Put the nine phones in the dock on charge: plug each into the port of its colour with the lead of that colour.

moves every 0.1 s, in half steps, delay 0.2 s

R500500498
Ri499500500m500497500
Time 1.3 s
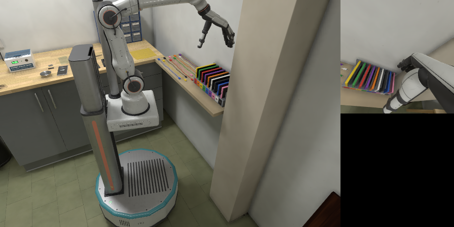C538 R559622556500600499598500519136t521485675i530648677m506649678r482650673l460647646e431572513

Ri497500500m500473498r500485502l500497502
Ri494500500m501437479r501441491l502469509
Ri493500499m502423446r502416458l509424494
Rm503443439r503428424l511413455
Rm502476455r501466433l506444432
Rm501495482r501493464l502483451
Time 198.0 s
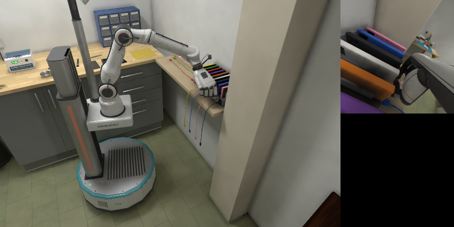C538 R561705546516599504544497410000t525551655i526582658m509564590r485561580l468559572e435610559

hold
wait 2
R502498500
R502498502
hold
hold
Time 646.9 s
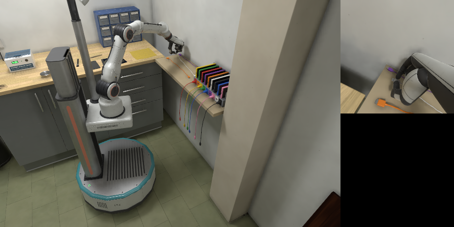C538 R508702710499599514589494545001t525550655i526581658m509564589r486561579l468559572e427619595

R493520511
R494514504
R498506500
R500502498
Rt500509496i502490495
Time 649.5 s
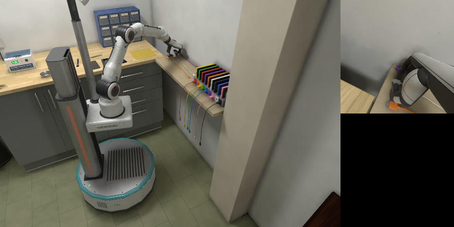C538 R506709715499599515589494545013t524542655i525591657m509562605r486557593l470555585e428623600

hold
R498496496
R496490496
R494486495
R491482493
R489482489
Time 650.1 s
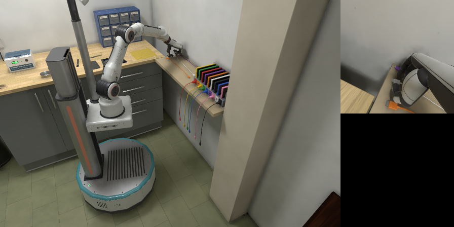C538 R506709715499599515589494545013t524542655i525591657m509562605r486557594l470555585e428623599

R487484489500500502500
R489486491
R491490493
R494496495
hold
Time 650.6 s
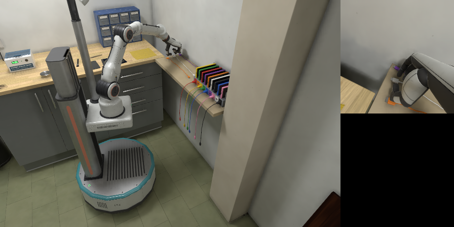C538 R503705713499599515589494544013t524542655i525591657m509562605r486557594l470555585e426620597

hold
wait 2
R504502498502496500500t500501499
R510506497502492500500t500504498i500496498m500500499r500500498l500500498
R516512497500490502500t500501500i500499500m500500501r499500500l500500499
R518514499500488502500t500504499i500496499m500500499r500500498l500500498
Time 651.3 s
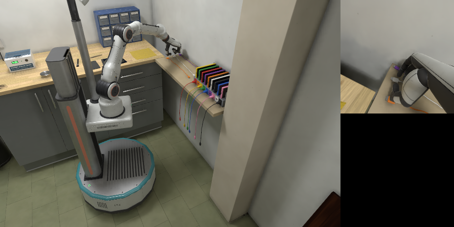C538 R503705712498599516589494546013t524542655i525591657m509562605r486557594l470555585e426620596

R516516499502490500500t501506498i501494498m500500495r500500496l501501496
R508512497t500500501i500499500m499500501r500500501l500500501
R502508498502498500500t500500501i500499500m499500502r500500502l500500502
R500508498t499497502i499503502
R500504498500500500500
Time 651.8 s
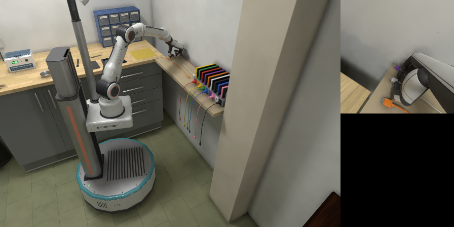C538 R507710712496599516585495553004t525548653i525586655m509561601r486557591l470556581e429622597

Rt500499500m500501501
hold
Rt500504500i500497500
Rt500506500i501495500
Rt500505500i501495500
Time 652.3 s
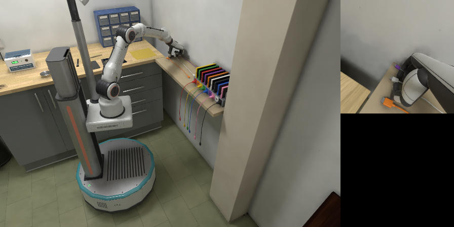C538 R507711713496599516585495553009t524545655i525589657m509562605r486557593l470556584e430622597

Rt500503500i501494500
Rt500497500i500499500
Rt500501499i500497498m500500499r500500499l501500499
Rt501505497i501494496m500500495r500500496l501500496
Rt501508496i501492495
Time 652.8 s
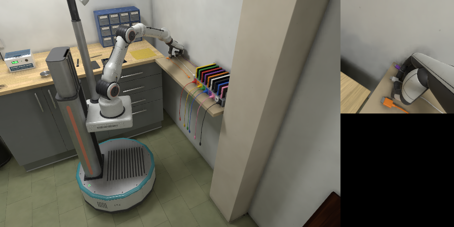C538 R507711713496599516585495553002t524549655i526584658m509562605r486557593l470556584e430622597

Rm500500495r500500496l501501496
R498494498t501508497i501492497m500500496r500500496l501501496
R498488498m500500496r500500496
R498480498m500500496r500501496l500501497
R500478496t501508497m500500496r500501496l500501497
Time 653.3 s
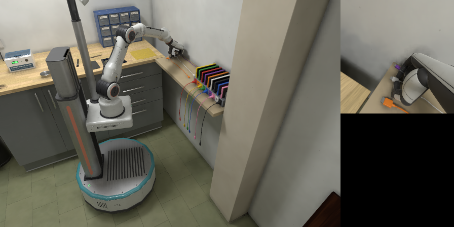C538 R507711713496599516585495553001t525550653i526582655m509562599r486557588l470557579e430622597

R500482496m500500496r500501496l500501497
R500488498m500500496r499501496l500501497
Rm500501496
hold
R498498498m500502498r500502499l500501499
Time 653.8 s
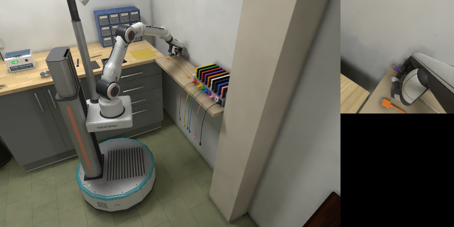C538 R507707712496599516585495553001t524550654i526582656m509562592r486558582l470558574e429621597

hold
R498498498
R498506498r499502499
R498516498
R498518496
R500512496t501506497i501494497
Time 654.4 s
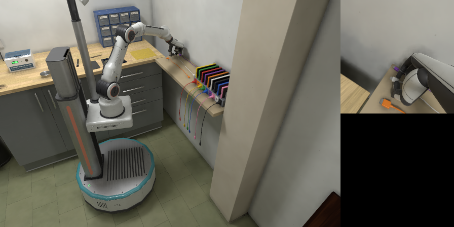C538 R507707713496599516585495553002t524550654i526582656m509564589r486560580l469559572e429622597

Rt500502499i500498499
R498500498t500499500i500501500r500499500
R498498498t500499500
Rt500498500i500502500
Rt500498500i500502500
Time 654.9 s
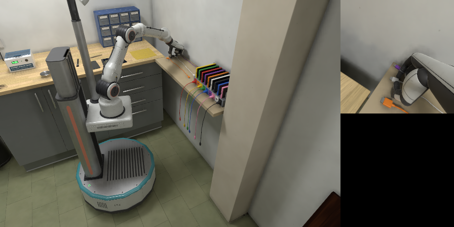C538 R507711712496599516585495553003t524549654i526583656m509564589r485561580l469560572e430622597

Rt500496500i499504500r500501500
Rt500497500m500499502r500500501l500499501
Rm500499507r500498506l501497504
Ri500501500m500497511r500499505l502496506
Rm500498511r500498509l501498507
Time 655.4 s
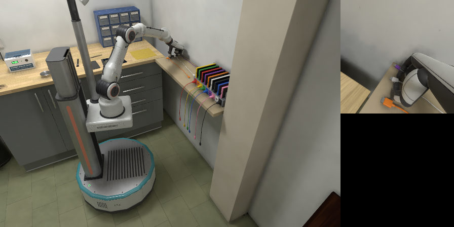C538 R507711712496599516585495553009t524545654i525587656m509564589r486560580l469559573e430622597

Rm500499508
R498496498m500500503r500499507l500500503
R498492500m500501503r500500503l501500502
R498486500r500500503l501500502
R498486500l501500503
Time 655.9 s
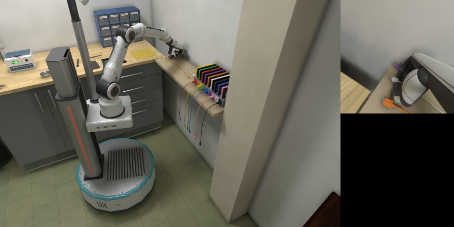C538 R507711712496599516585495553009t524545654i525588657m509561603r486557591l469556581e430622597

R498488498m500500501
R498492498
hold
hold
hold
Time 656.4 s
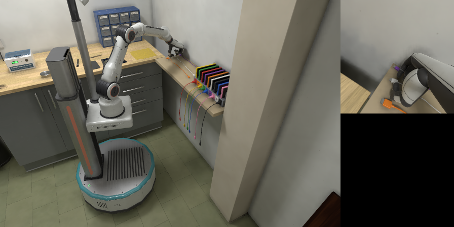C538 R507708713496599516585495553009t524545654i525589657m509562605r486557594l470556584e429622597

hold
Rt500503500i500497500
Rt500505500i500495500
hold
Ri501495500
Rt500502501i501495500
Ri501495500
Rt500503500i500495500
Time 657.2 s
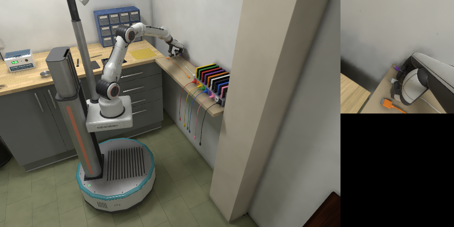C538 R507708713496599516585495553002t524549654i525584657m509562605r486557594l470556584e430622597

Rt500504500i500495500
Rt500504500i500495500
Rt500504500
Rt500504500i500497500
R500500498t500505500
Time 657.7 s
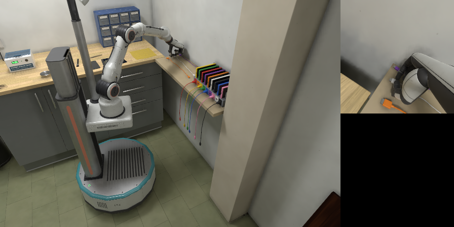C538 R507708713496599516585495553000t524554655i526577657m509561605r486557594l470556584e430622597

R500504496t500500499i500498499
R498506496t501503498i501495497m500500499r500500499l500500499
R498506498t501502498i501496498m500500496r500500496l500500497
R498506498m500500496l500500496
R498506498m500500496r500500496
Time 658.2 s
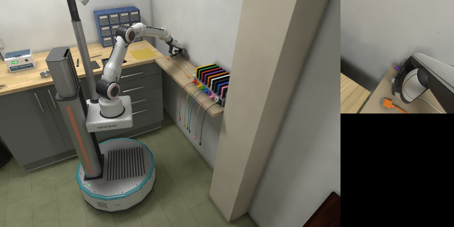C538 R507709713496599516585495553000t524556655i526575657m509561605r486557594l470556584e430622597

Rt501505498i501495497m500500496r500501497l501501497
Rt501509496i501492495m500500496r500500496l501501497
R498502498i502491495m500500496r500501496l501501497
R500496496m500500496r500501496l500501497
R500488496m500500496r500501496l500501497
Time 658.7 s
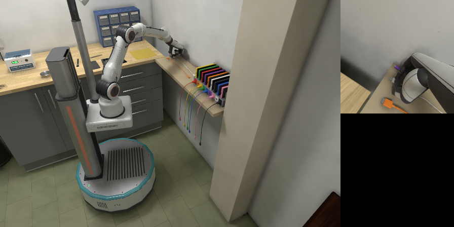C538 R507710713496599516585495553000t525557653i527573656m509562598r486557588l470557579e430622597

R498480498m500500496r499501496l500501497
R498480498m500501496r499501496l500501497
hold
R500494498m500502498r500502498l500501498
Rm500501498l500501499
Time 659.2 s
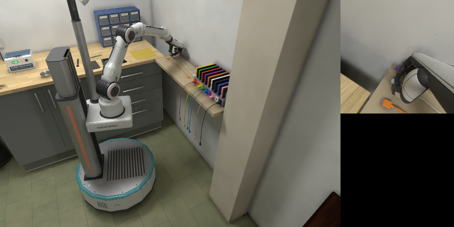C538 R507707713496599516585495553000t525558654i528573656m509562592r486559582l469558574e429622597

Rm500501499r500502499
hold
Rt501505498i500495497m500501498r500501498l500500499
Rt500500499i499500498m500500502r500500502l501499502
Rt499490500i498511500m500499508r500497509l501497508
Rt499483502i497519501m500496513r500497508l501498508
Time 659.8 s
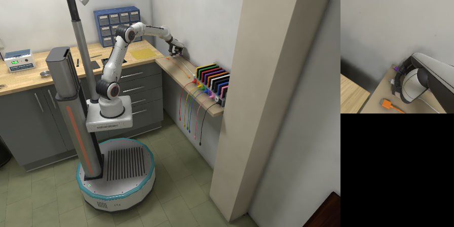C538 R507707713496599516585495553000t525558654i528573656m509564588r486561579l468560572e429622597

Rt500484501m499498512r500497511l501497509
Rt500491501m499500509
Ri499502500r500500506l501498504
Rl501500502
Rm500500501
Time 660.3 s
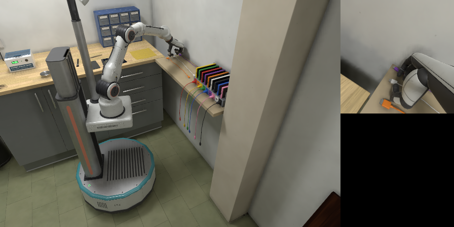C538 R507707713496599516585495553015t524541655i525593657m509562604r486557592l470555583e429622597

R498496498t500501500
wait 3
R498494496
R496494496500498500500
R492492497500496500500
R488492497500496500500
R486492495500494500500
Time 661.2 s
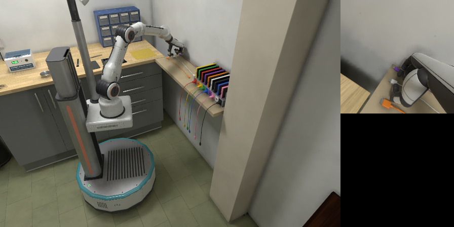C538 R507706713496599516584495554015t524541655i524593657m509562605r486557594l470555585e429621597

R488492495500494500500
R490494495500496500500
R490496497500496500500
hold
hold
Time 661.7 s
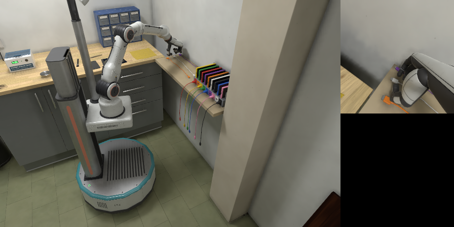C538 R504705712496599515582495557015t524541655i524593657m509562605r486557594l470555585e428620595

R498496498
hold
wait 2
R504502498502504500500t500502500i500497500
R508506497502508500500t500501500i500498499r500500499
R512510497500510500500t501503499i501496498m500500498r500500497l500500498
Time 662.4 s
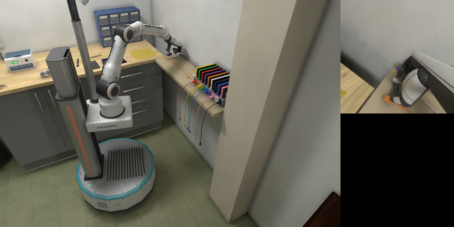C538 R503705712495599515581495558015t524541655i524593657m509562605r486557594l470555585e428620595

R514512499500512500500t500499500i500500499m500500501r499500500l500501500
R512514499500510500500t500502499i500497499m500500499r500500499l500500499
R508514497500506498500t501504498i501495498m500500496r500500496l500501497
R504510498500504498500t501507497i501492497r500500496l501500496
R498508498t500499501i500501501m500500502r500500502l500500502
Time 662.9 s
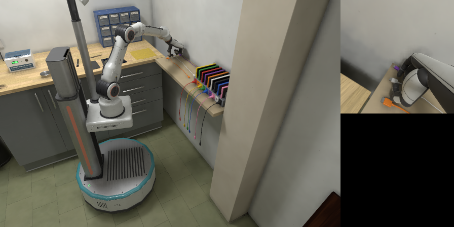C538 R506708712496599516586495551012t524543654i525591656m509561605r486557593l470556584e429621597

Rt500501501i500500501m500500503r500500502l501499502
Rt499497502i499504502r500500503l500500503
Rm500501502r500500501
Rt500502501i500499501l500500501
Rt500505500i500496500
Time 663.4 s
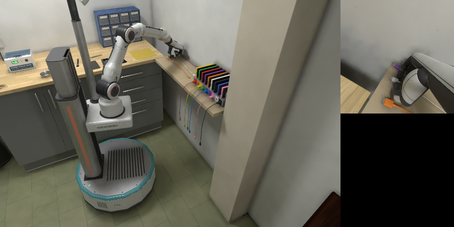C538 R507710712497599516587495549008t525546654i525588656m509561604r486557593l470556584e429622597

hold
Rt500504500i501496500
Ri501496500
Rt500502500
Rt500503500i500496500
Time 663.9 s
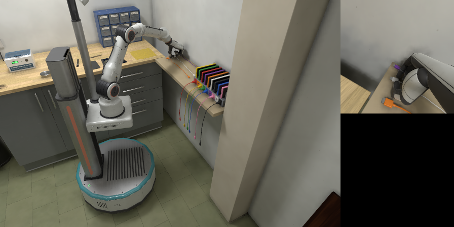C538 R507710712497599516587495549001t525551655i526585657m509562605r486557593l470555584e429622597

Rt500500499i500498499m500500499
Rt500502498i500497498m500500496r500500496l500501497
R500496498i501496497m500500495l501501496
R500492498t501506498i501494498m500500495r500500496
R498486498i501494498m500500495r500500496l501501497
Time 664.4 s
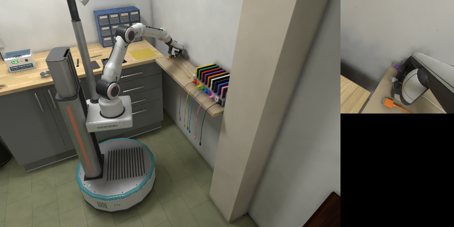C538 R507710712497599516587495549000t524551654i526582656m509562603r486557591l469556583e429622597

R498480498t501507497m500500496r500500496l501501497
R498482498t501508497i501493497m500500496r500501496l501501497
Rm500500496r500501496l500501497
Rm500500496r500501496l500501497
R500496498t501508496m500500496r499501496l500501497
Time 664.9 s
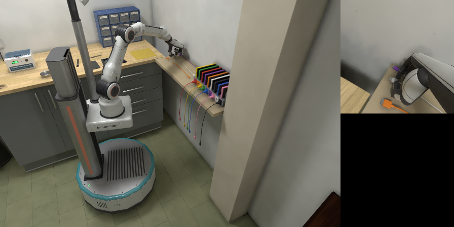C538 R507707712497599516587494549000t524551655i526582657m509562596r486558586l470558577e429621597

Rm500501496r499501497l500501497
Ri501492496r499501497l500501497
Rm500502498r500502498
R498500496t501509496l500500499
R498502496r500502499
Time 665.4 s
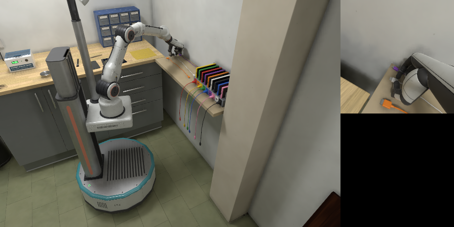C538 R507707712497599516587495549000t525551655i526582657m509563590r486559580l469559573e429621597

R498506498
R498508498
R498508498
hold
R500500498
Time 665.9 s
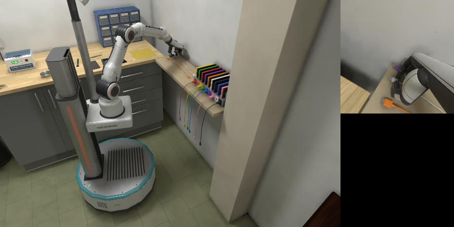C538 R507709712497599516587495549001t525551655i525582657m509564589r486561579l469559572e429622597

hold
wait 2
R498498498
R498500498
hold
hold
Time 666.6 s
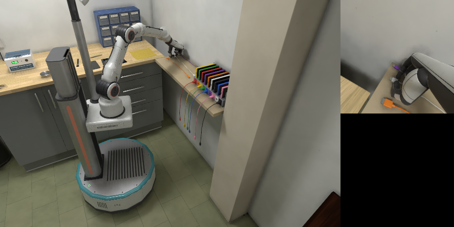C538 R507710712497599516587494549001t525551655i525582657m509564589r486561579l469559572e429622597

hold
R498500498
hold
hold
hold
R498500498
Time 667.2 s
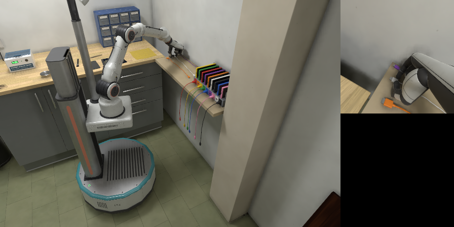C538 R507710712497599516587495549001t525551655i525582657m509564589r486561579l469559572e429622597

R498502498
hold
hold
R500498496
R500494496
R500488498
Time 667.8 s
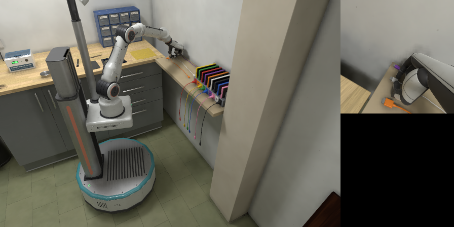C538 R507710712497599516587494549001t525551655i525582657m509564589r486561579l469559572e429622597

R498484498
R498484498
R498488498
hold
hold
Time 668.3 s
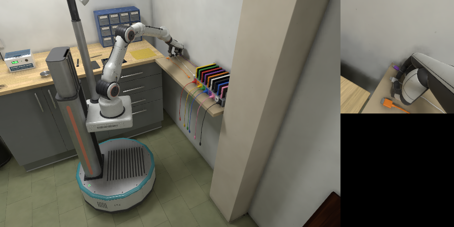C538 R507708712497599516587495549001t525551655i525582657m509564589r486561579l469559572e429621597

hold
R498494498
R498490496
R498482496
R498476494500502500500
R497464490500504500500
